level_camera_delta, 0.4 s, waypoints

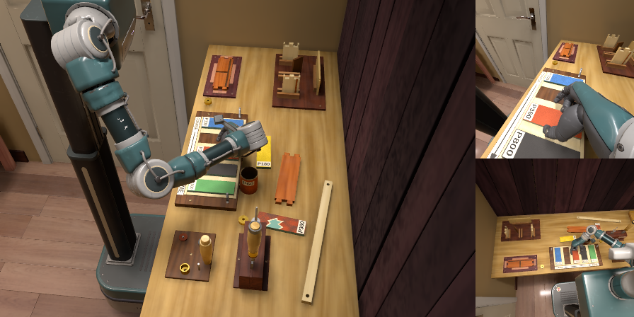R -63 1034 1005, -55 83 5, 12 3 99, 34, tips 15 13 124, 15 81 125, 6 43 74, -10 40 65, -22 39 59. Base. Camera 1094, 0 74 68, 100 0 0

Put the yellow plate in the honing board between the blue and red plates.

R534495505503457471519t500487500i500512500m500500500r500500500l500500500
